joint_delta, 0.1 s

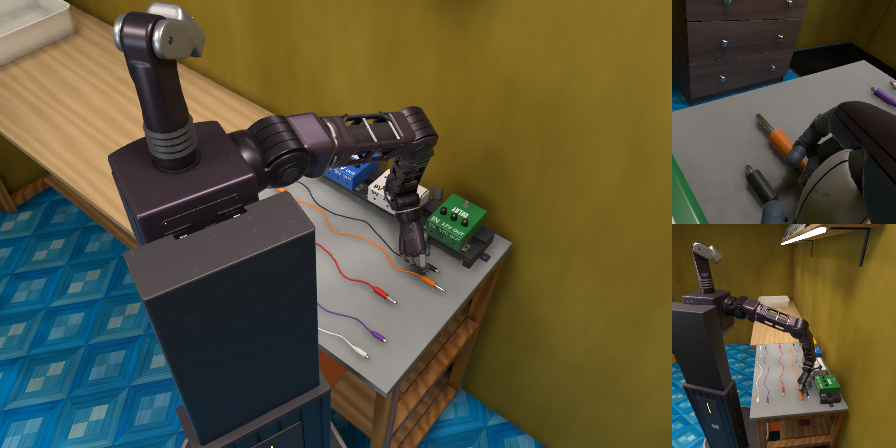R joints 12 77 -81 68 -80 66 33, 55 -528 21, -27 -32 -91, -77 64 0, 17, tips 14 19 91, 14 61 91, 5 36 62, -8 34 55, -17 33 50. Torso joints 801. Base. Camera -618 124 1136, 59 -34 -73, -50 -87 0

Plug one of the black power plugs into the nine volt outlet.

R491476500453511493474499t500500500i500500499m500500501r500500500l500500500
